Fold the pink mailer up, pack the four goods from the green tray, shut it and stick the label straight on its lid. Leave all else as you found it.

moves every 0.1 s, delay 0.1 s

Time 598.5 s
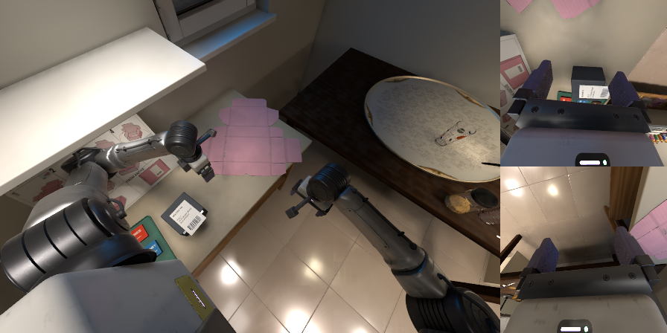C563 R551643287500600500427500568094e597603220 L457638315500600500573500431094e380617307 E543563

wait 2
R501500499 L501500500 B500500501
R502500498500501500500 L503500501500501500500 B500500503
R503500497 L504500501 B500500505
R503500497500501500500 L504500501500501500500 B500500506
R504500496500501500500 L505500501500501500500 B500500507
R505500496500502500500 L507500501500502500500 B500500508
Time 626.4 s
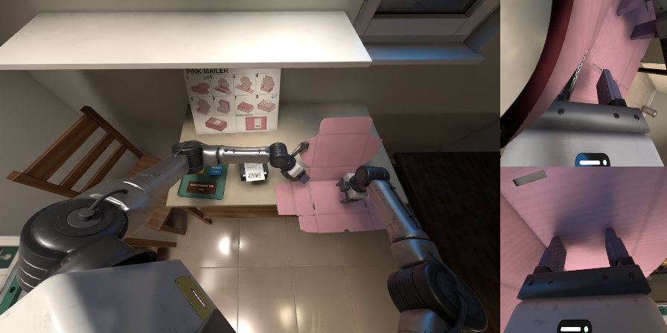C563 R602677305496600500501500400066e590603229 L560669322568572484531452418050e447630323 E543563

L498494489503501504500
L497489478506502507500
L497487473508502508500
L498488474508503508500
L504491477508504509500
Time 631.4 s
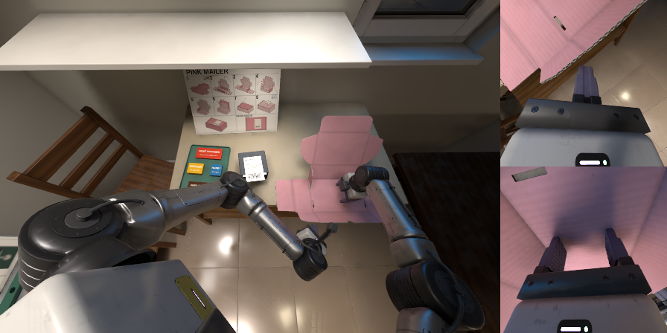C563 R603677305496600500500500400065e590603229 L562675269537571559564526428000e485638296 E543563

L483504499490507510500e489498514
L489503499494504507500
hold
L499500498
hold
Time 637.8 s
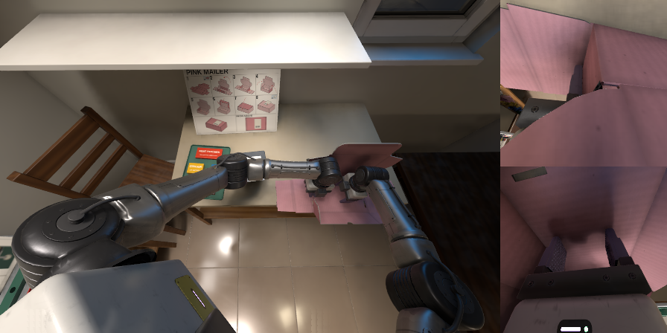C563 R602677305495600500501500400065e590603229 L569676305501599490600499499009e487626308 E543563

R501451479509500501500e542474456
R499460468514501502460e542482440
R496475456519501503460e538492422
R493487450525501503460
R488499448529501504464
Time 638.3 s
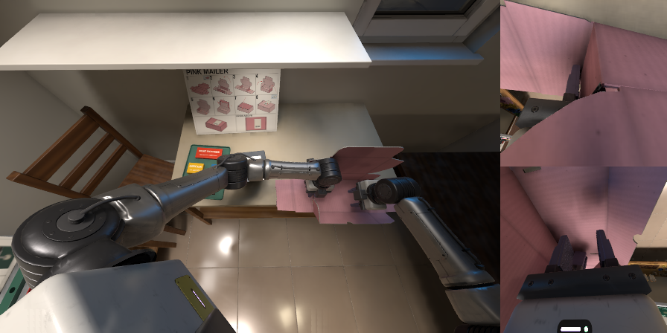C563 R602658292494598519500519402036e609595203 L569676305501600490600499500020e487626308 E543563

R484507450531501504500
R480517459531501504500
R478525471529500503500
R478535489522500502500
R481537504515500502500
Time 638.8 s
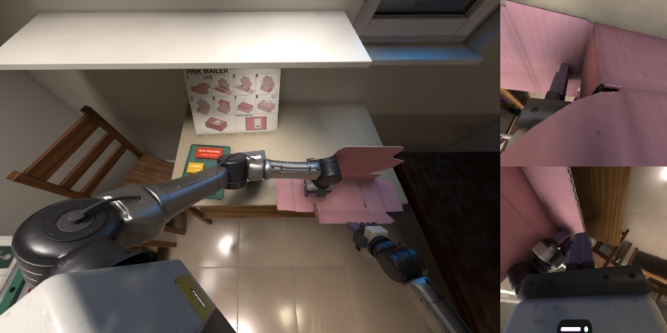C563 R595664269490574566496566425000e611604162 L569676305501600490600499500046e487626308 E543563

R485517513508500501500
R490493515
R492482517
R492484520
R490488523
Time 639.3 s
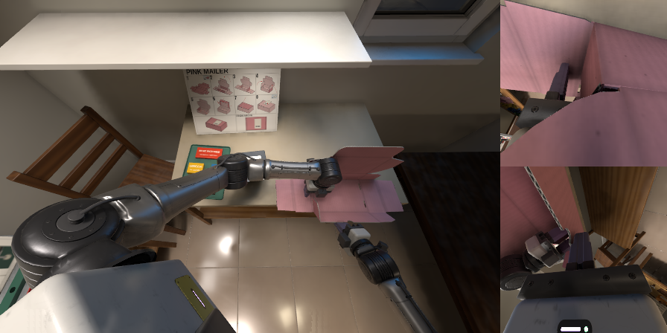C563 R588669275489564576495576435000e606614163 L569676305500600490600500500046e487626308 E543563

R491492524 L497507499498500501460
R493496516 L497507499498500501460
L497507499498500501460
L498507498498500500460
L498507498498500500466
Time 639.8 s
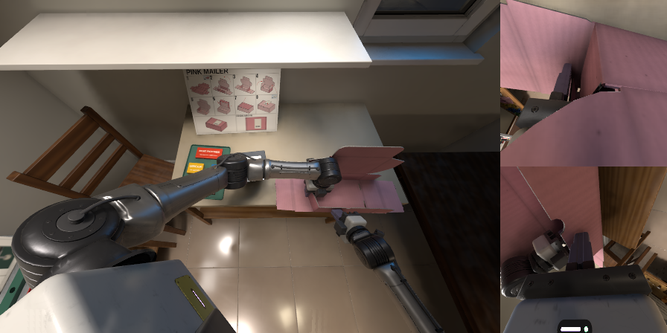C563 R585665283489564576495576435000e606615171 L569676305500600490600500500034e487626308 E543563

hold
hold
hold
hold
hold
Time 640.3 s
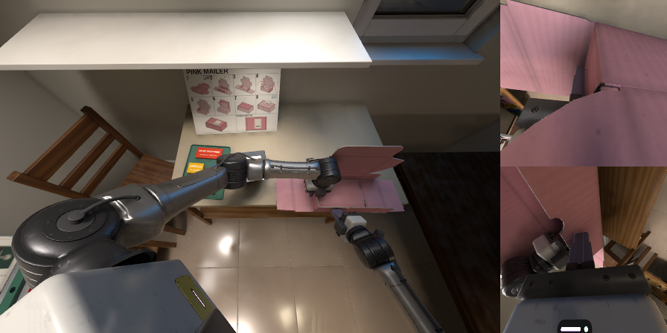C563 R585665283489564576495576435000e606615171 L569676305501600490600499500003e487626308 E543563

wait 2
R498500499 L498508497
R499500497500500501500 L500508495498501501500 B501500502
R501501494500501501500 L502508492 B501501506
R504501491500501500500 L505508489498502501500 B501502509
R504500488500502500500 L506507487498503500500 B502502511
